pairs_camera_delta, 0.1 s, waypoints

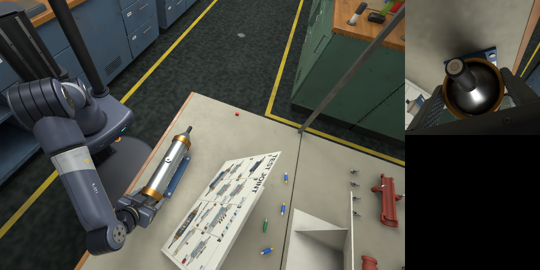R -182 217 694, 22 -13 97, -92 -37 16, 79. Base. Camera 785, 8 -56 -83

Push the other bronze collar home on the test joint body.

position x=+8 y=-16 z=+10 rotation rx=+0.1 ry=+0.0 rz=-0.1 grip=-7 | base forward=+0 left=+0 turn_left=+0.0
